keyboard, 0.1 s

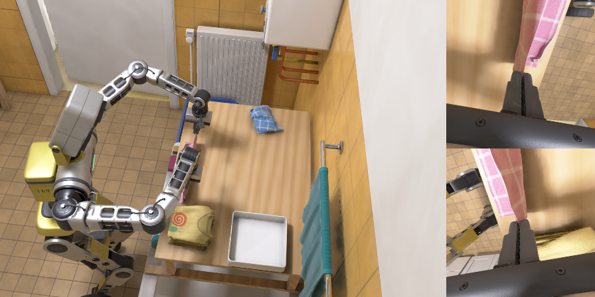R -93 1547 1037, -12 99 3, 99 12 -11, 2. L -59 1548 1336, -12 99 0, -99 -12 10, 2. Base. Camera 2484, 3 78 62, 100 -4 0

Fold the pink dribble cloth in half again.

R> d6 f5 s1 L> d6 f5 s1
